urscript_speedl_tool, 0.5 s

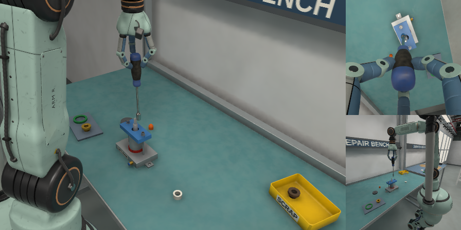R -98 368 831, 1 100 0, -97 1 25, 25, tips 0 -21 146, 18 10 146, -17 10 145. Base. Camera 1591, 2 55 83, 100 -3 0

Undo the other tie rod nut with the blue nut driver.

speedl(in_tool([-0.013, 0.026, -0.006, 0.00, 0.00, 1.99]), a=5)
rq_move(237)
set_thumb([0.000, 0.000, 0.000])
set_index([0.000, 0.000, 0.000])
set_middle([0.000, 0.000, 0.000])
set_base([0.000, 0.000, 0.000])
